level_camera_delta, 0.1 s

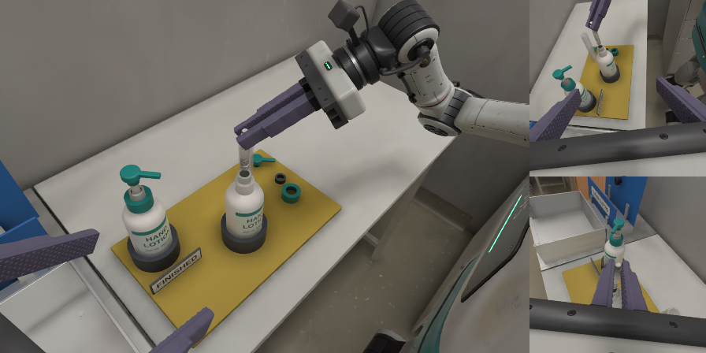R -10 348 405, -80 57 -18, -22 0 98, 11. L -99 304 146, 38 63 68, 85 5 -52, 128. Base. Camera 627, 4 73 68, 100 -5 0

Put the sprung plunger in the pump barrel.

R500502500500500500489 B500500500
